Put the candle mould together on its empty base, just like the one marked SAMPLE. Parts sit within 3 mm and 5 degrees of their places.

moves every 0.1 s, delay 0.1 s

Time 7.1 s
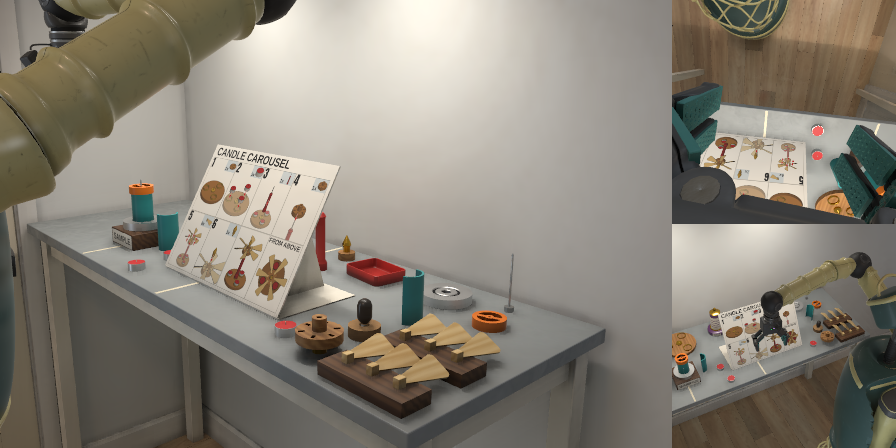C514 R384530551499600500448500585112e475473474

hold
R504498498
R510495494500501500497
R522495488500504500500
R537497481500506500493
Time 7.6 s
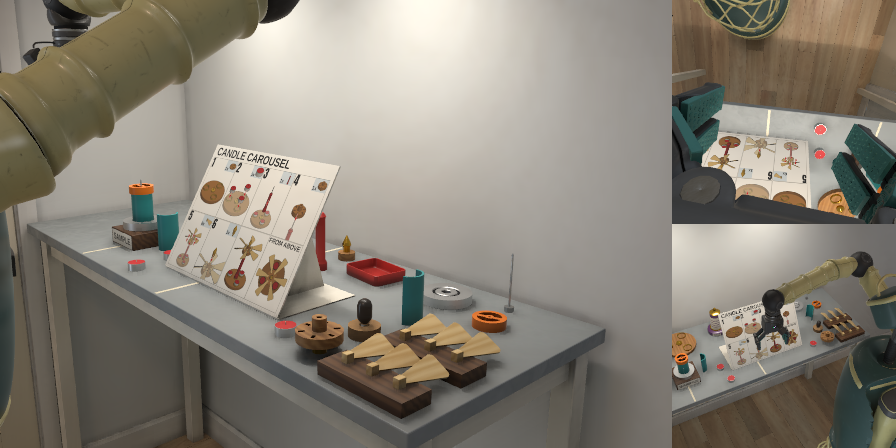C514 R389528549500600500450500587109e479472470

R549501476500507500500
R555504475500508500490
R557506477500509500500
R558508479499510500488
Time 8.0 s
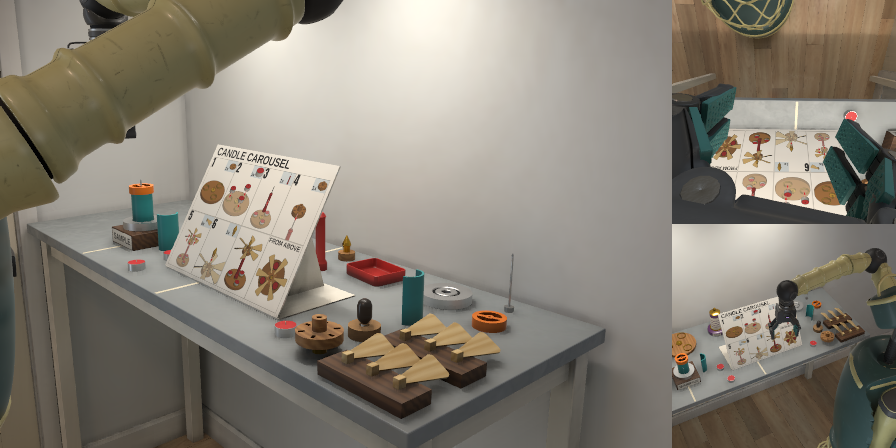C514 R411530539499600501461499592093e494474452

R559509480499511500500
R559509482499511499486
R559510484499511499500
R559511486500512499487
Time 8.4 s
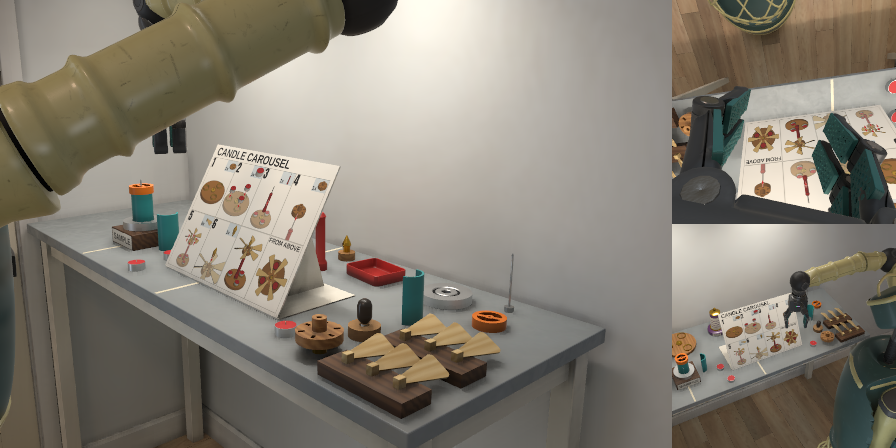C514 R437534530499600500476500597071e507478433

R560511487500512500500
R561511488500512500489
R560511490500513499500
R560512492500513499491e513514470
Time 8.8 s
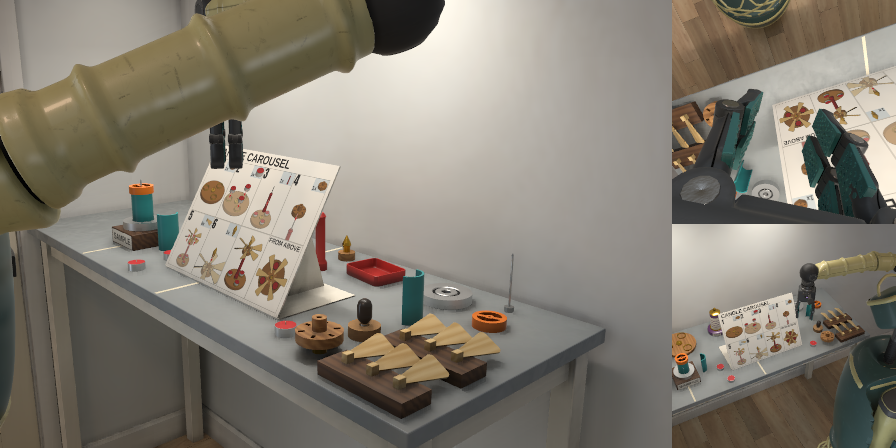C514 R463539525499600500495500600051e515484417

R560513494500513499500e512515474
R562514495499513499496e510514477
R562513496500514499500
R561513498500514499500
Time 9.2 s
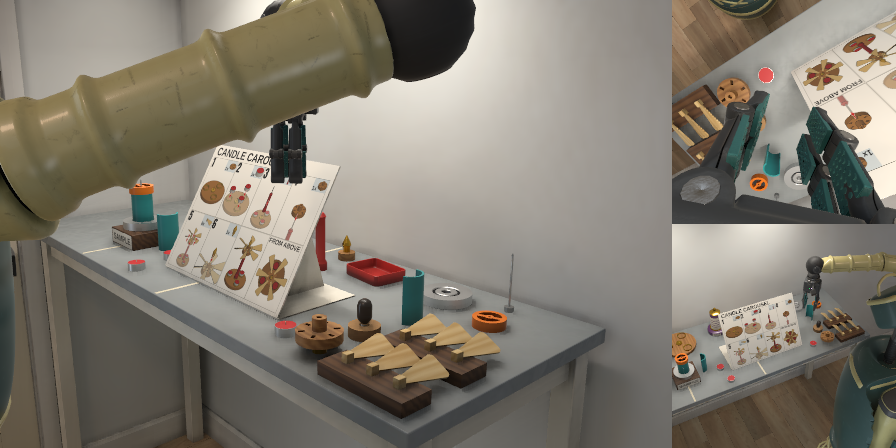C514 R489545522499600500514500599040e519490406

R560513500500513499500
R561514501500513499500
R561514503500513499500
R561514504500512499500e504514501
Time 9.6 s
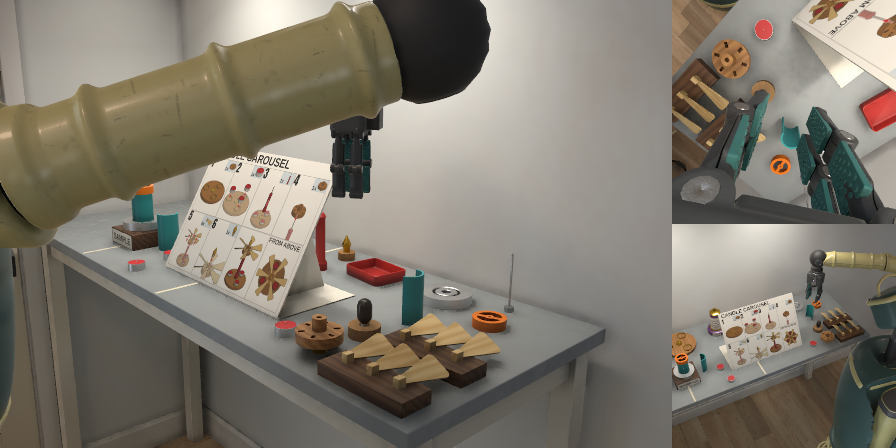C514 R515551521499600500533501594040e521494402

R559515506500512499500
R560516508500512499500
R560516510500512499500
R559515511501511499500
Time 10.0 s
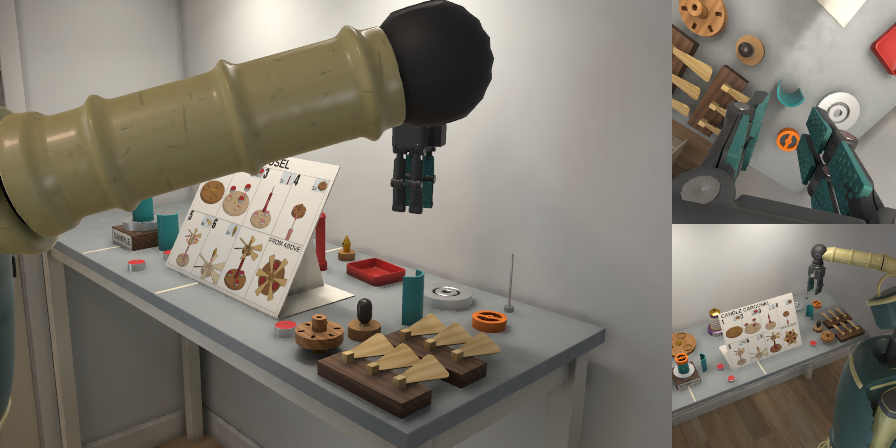C514 R541558524498600499550501587040e522500406

R558516513501510498500
R558517515500510498500
R557517517500509499500
R555519519500508499500
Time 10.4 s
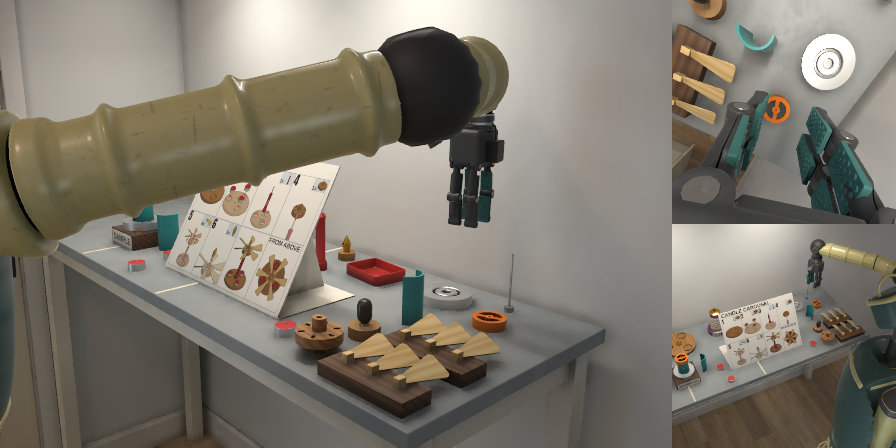C514 R567565529498600499562502579040e521507419

R548518518501507498500
R537517515501506498500
R525513512
R514511509500501498500
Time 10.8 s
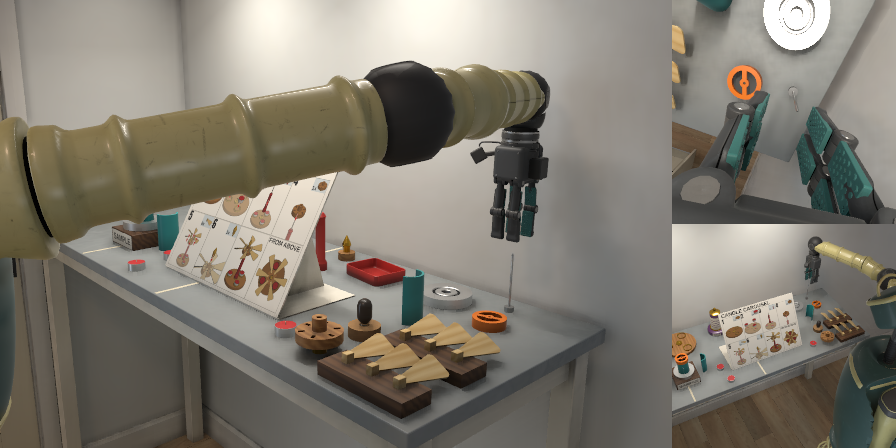C514 R585573534499600500568501573040e518514434

R506506505
R501502503
hold
hold
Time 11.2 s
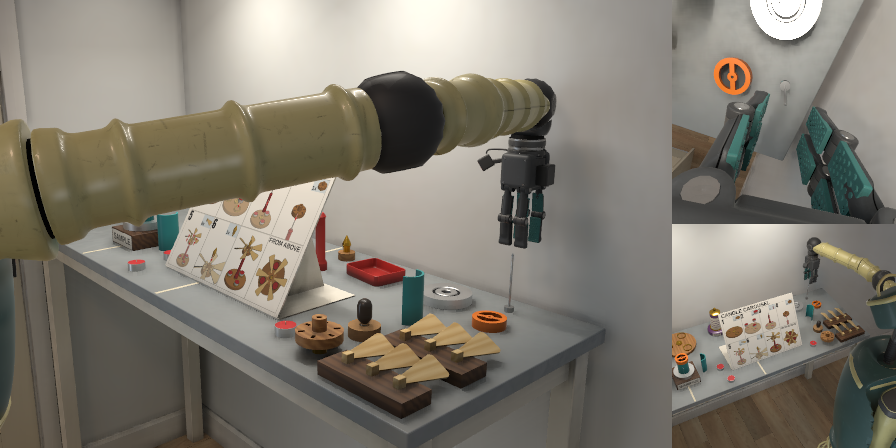C514 R586574535500600500568500573040e517516437

hold
hold
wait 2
R499499501
hold
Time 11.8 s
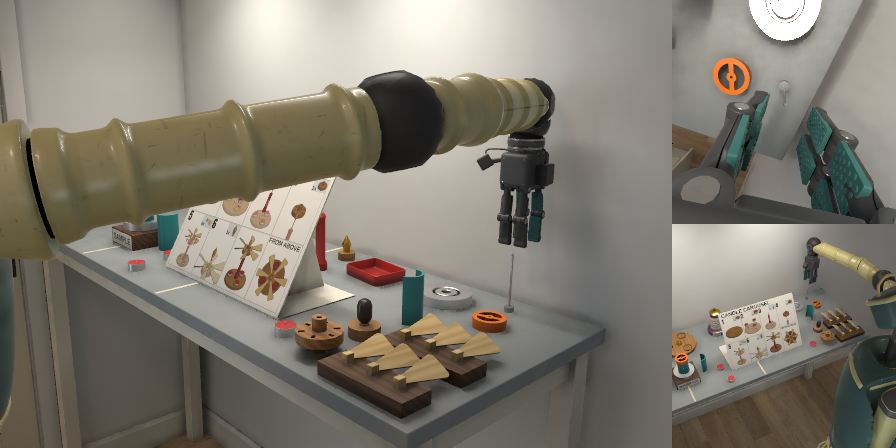C514 R586574535500600500568500573040e517515437

hold
R500501500
R500505498
R500511497
R501518497
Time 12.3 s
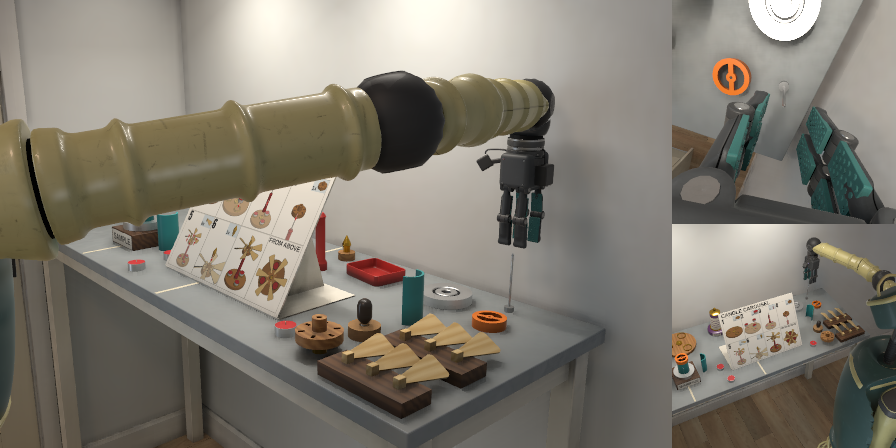C514 R585576535500600500568500573040e518516436

R501522498
R500521499
R499518500500501500479
R499512500
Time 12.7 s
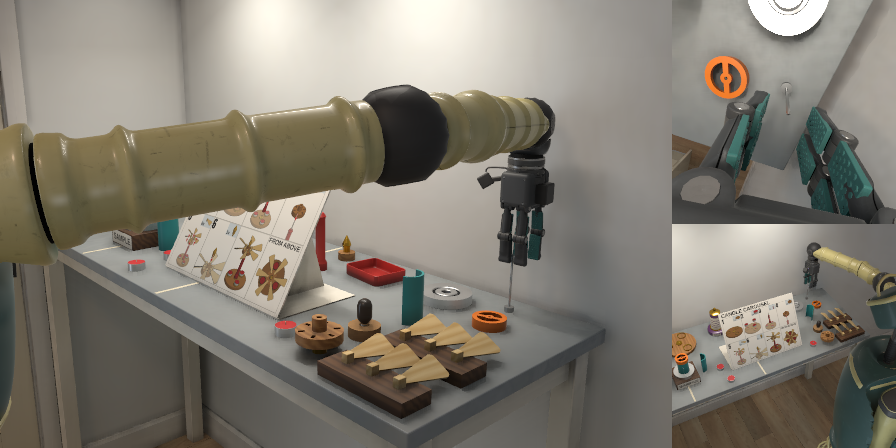C514 R586585534500600500568500573040e518521435

R500507500
hold
hold
R499499500500500500480
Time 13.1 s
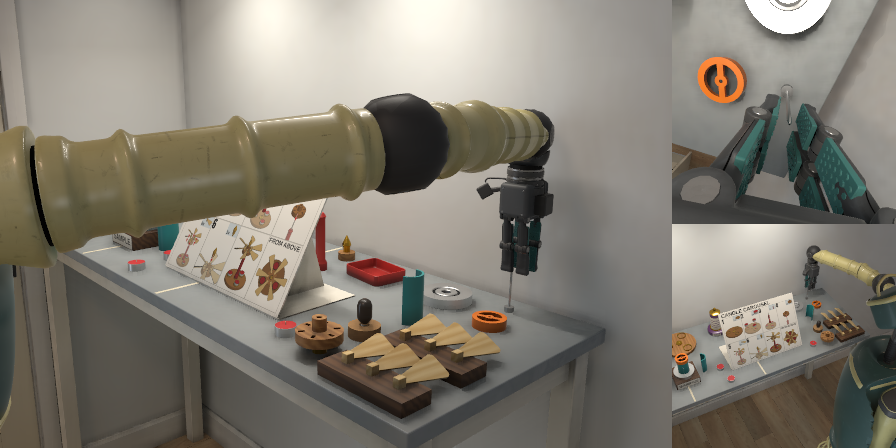C514 R586588534500600500569500572019e518522435

hold
hold
hold
R500499500
R500493500
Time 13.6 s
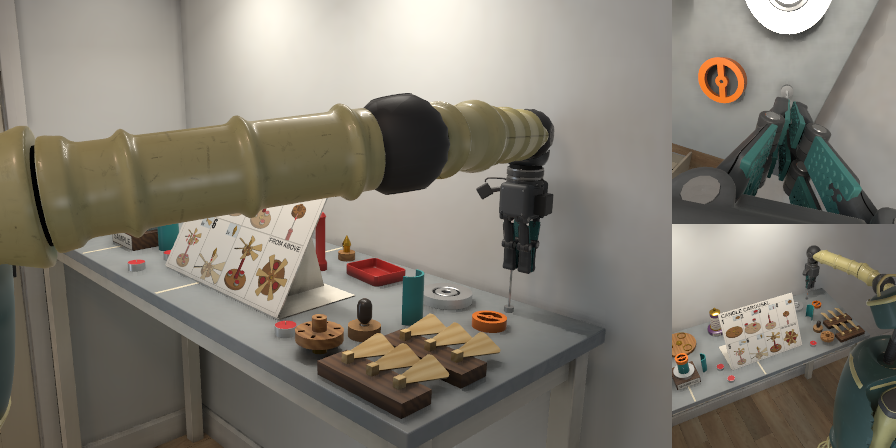C514 R586587534500600500569500572003e518522435

R499485501
R499481500
R499482500
R500490500
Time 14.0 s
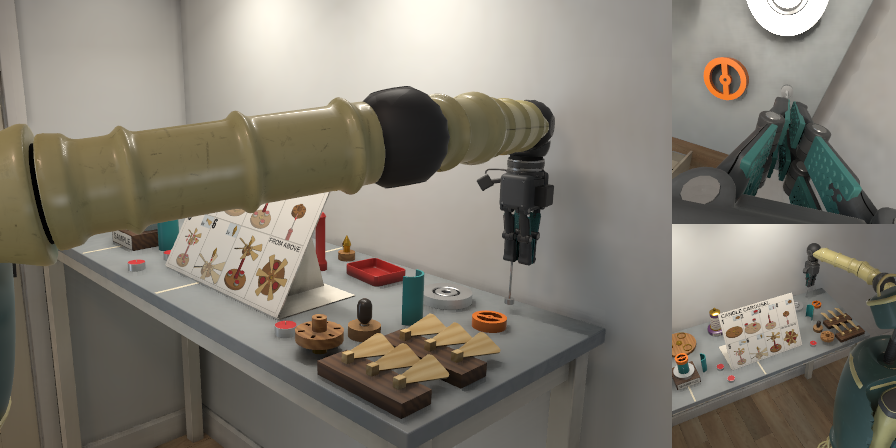C514 R586581534500600500569500572003e518518435

hold
hold
hold
R498492500
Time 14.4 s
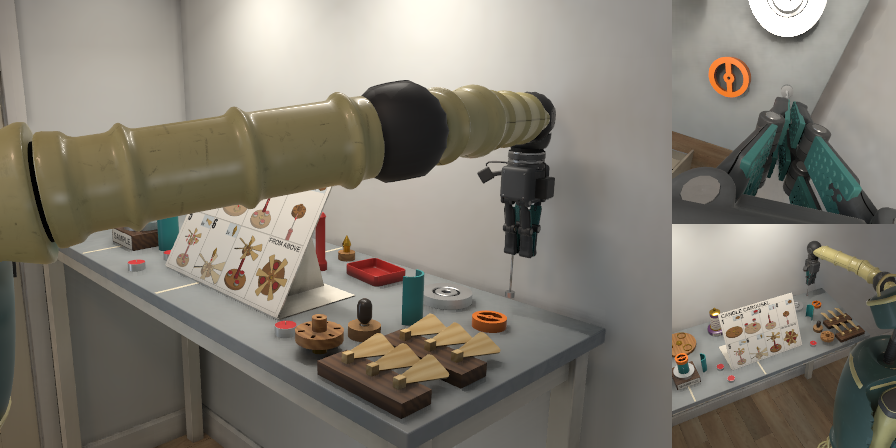C514 R586580534500600500569500572003e518518435

R496484502
R488475506
R477471511
R465476515500499500500
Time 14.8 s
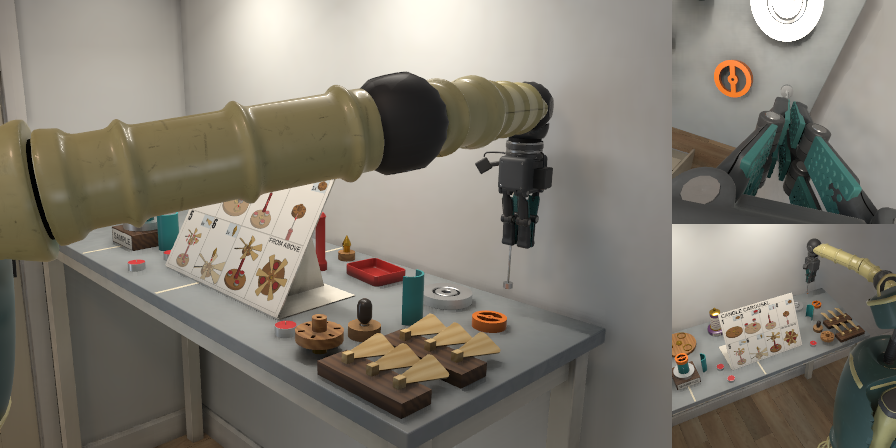C514 R582573536500600500569500572003e517513435

R458487518
R457502519
R461514519
R471523514
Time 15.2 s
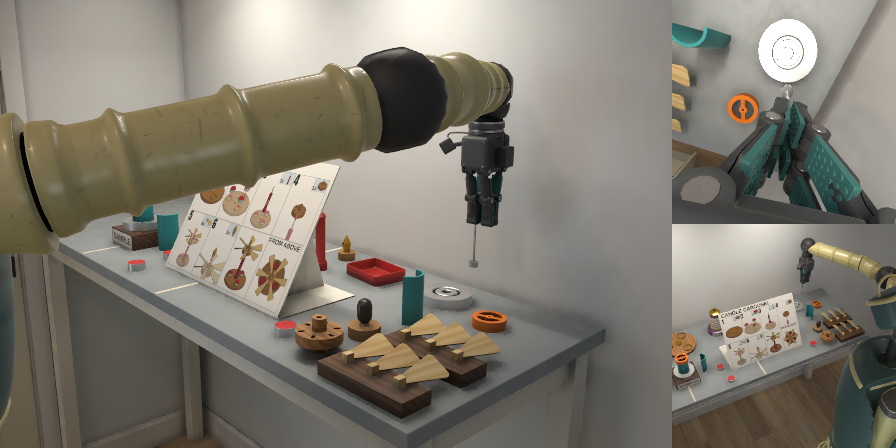C514 R564570545500600500568500573003e517510434

R481526509
R491521504500500501500
R497513501
R499505500
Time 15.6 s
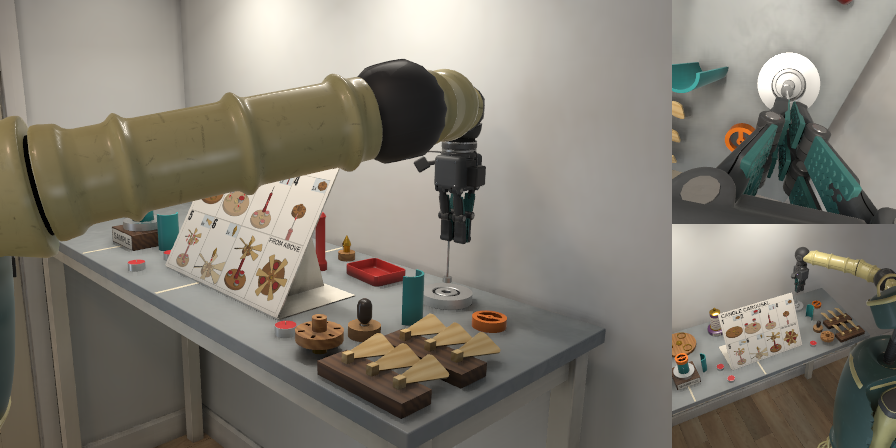C514 R559579547500600499568501573003e517513435

hold
R500500500
hold
hold
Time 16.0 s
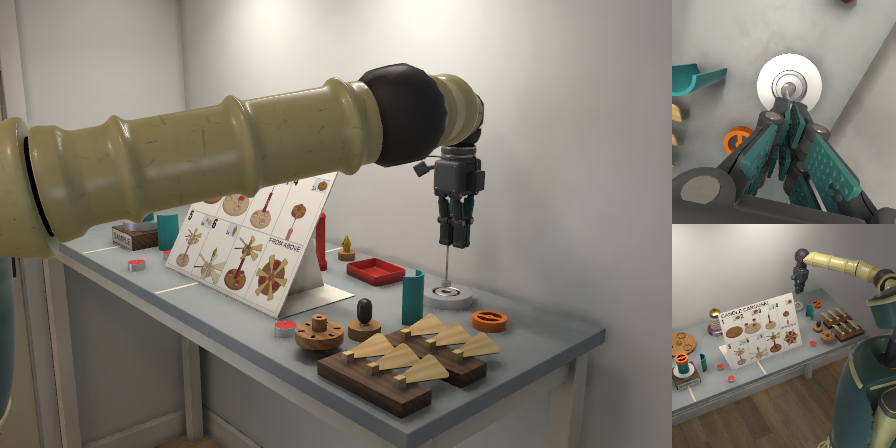C514 R558580547499600500568501573003e517514435

hold
R499500501
R500501502
hold
R501501502
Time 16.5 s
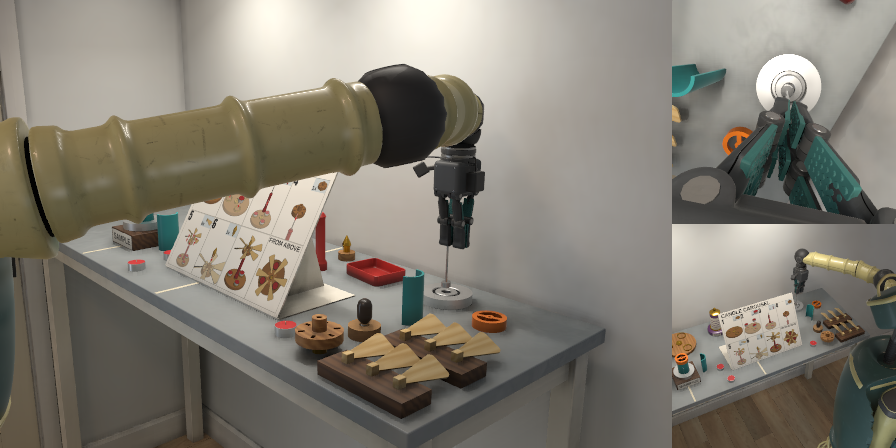C514 R559580548499600500568501573003e517514436

R500502502
R500504501
R500506500
R500506499
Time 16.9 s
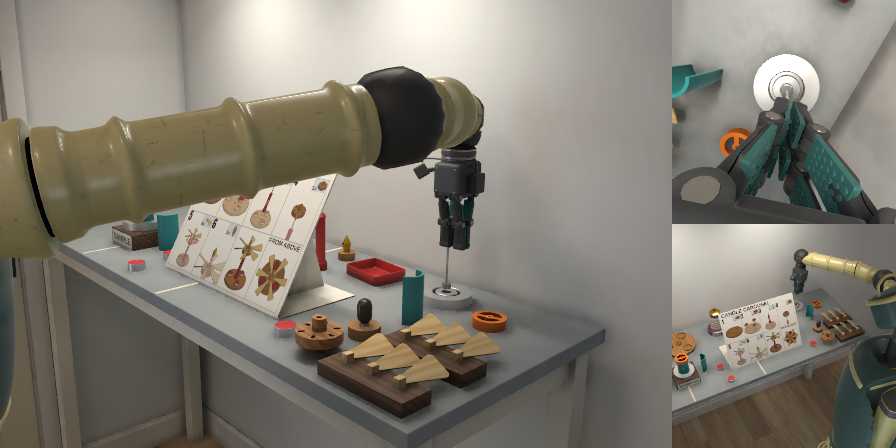C514 R559581548500600500568501573003e517515437

R499505500
R499505500
R500505500
R500505500
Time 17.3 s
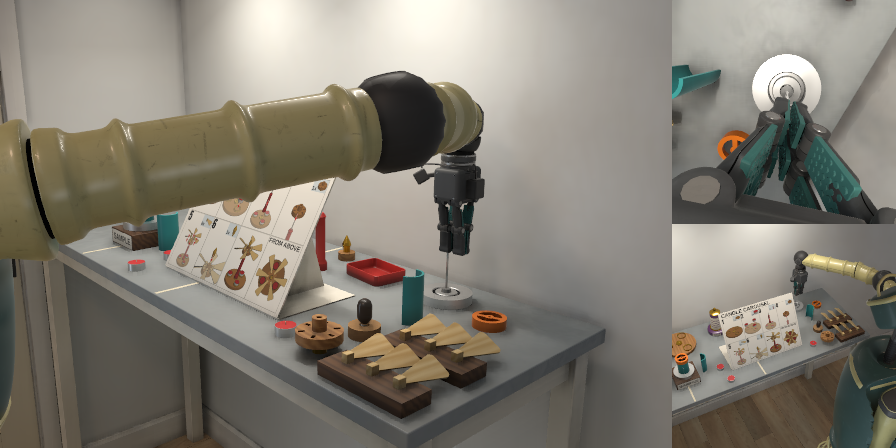C514 R559584548500600500568501573003e517516436

R500504500
hold
hold
R500501500500500500528
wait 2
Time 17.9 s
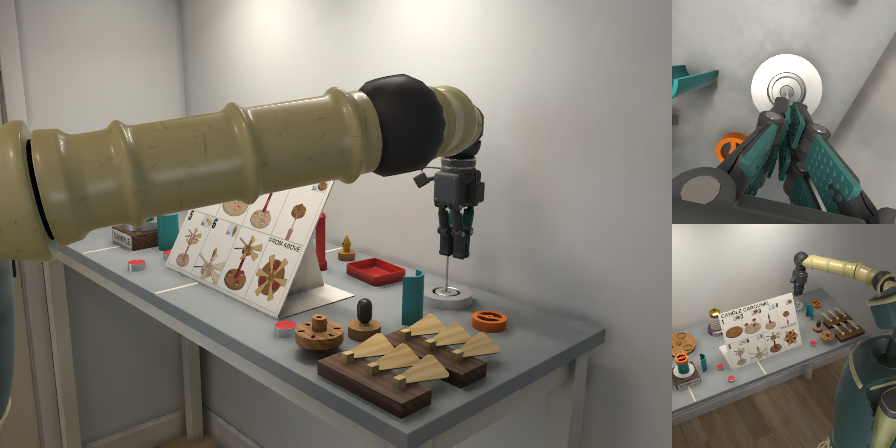C514 R559585548499600500568501573003e517517436

hold
hold
hold
hold
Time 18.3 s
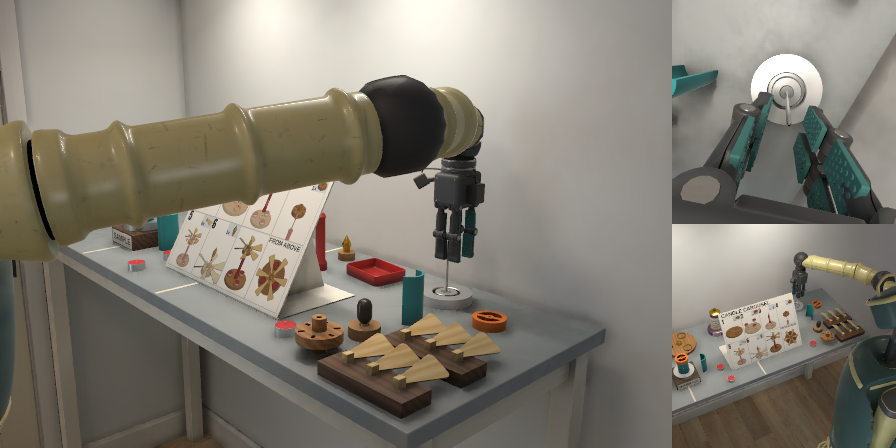C514 R559585548499600500568501573034e517517436

hold
R499496500
R499489500
R496479496500499500508
R488469490500498500500e504485485
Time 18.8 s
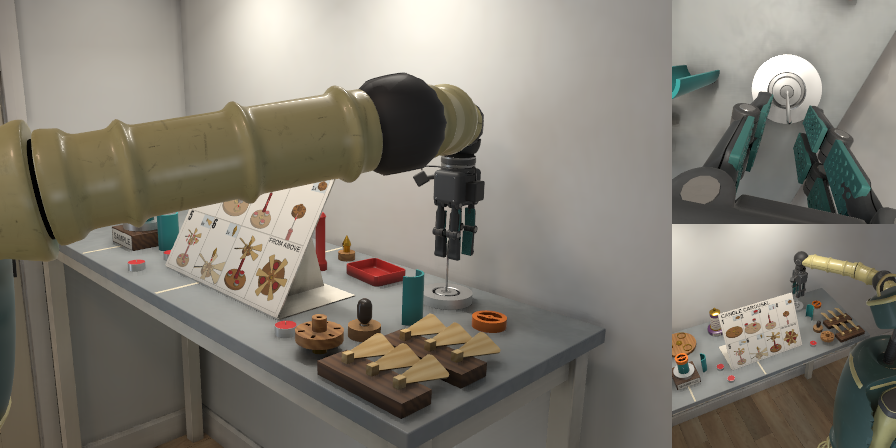C514 R558581547499600500568501573039e517514435

R478470482500497500531
R468481474500495500500
R462496469500493500522
R461506468500493500500
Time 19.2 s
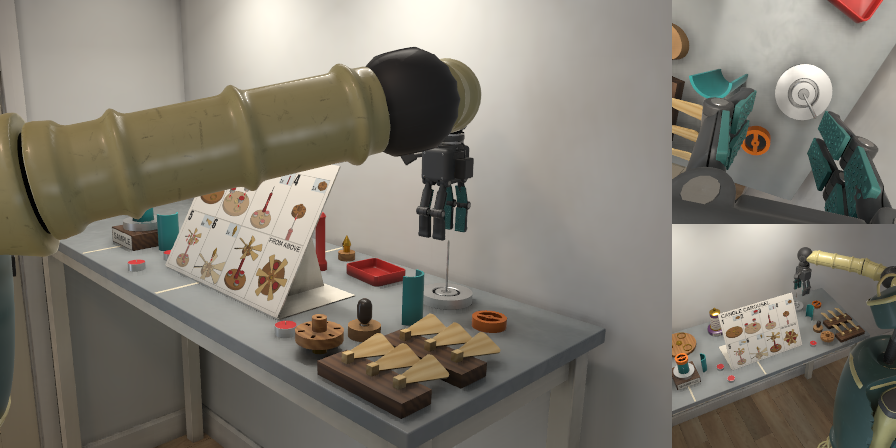C514 R548572539500600500564500577073e521508421

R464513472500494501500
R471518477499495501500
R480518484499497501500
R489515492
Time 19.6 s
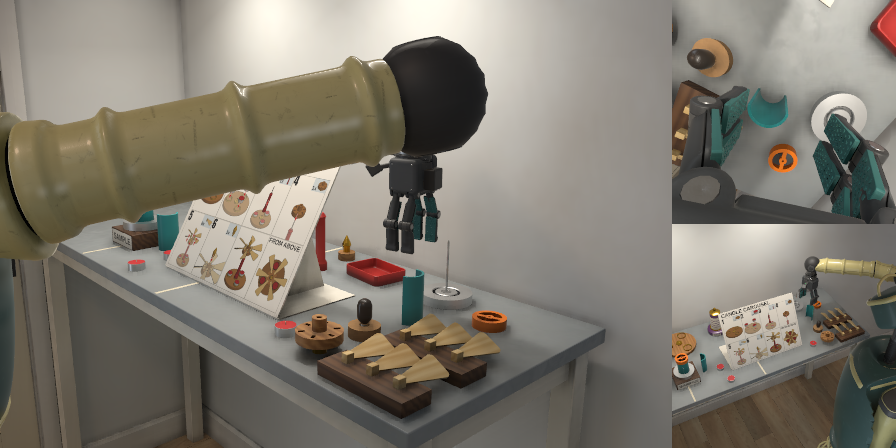C514 R534578528501600500557499582076e524508409

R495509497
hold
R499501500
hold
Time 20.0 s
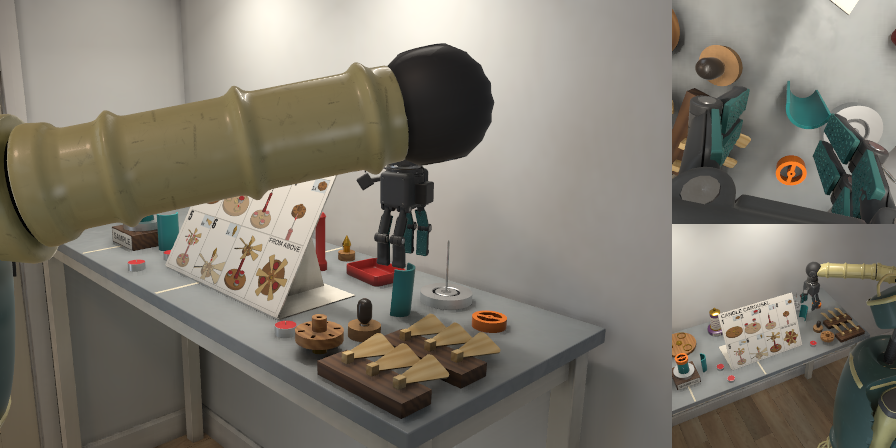C514 R532581527500600500557500582076e524509409

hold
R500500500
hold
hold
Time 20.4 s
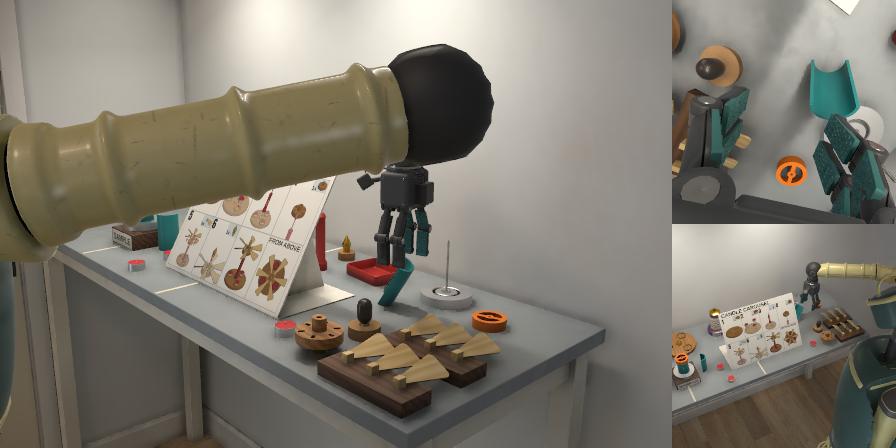C514 R532581527500600500557500582076e524509409

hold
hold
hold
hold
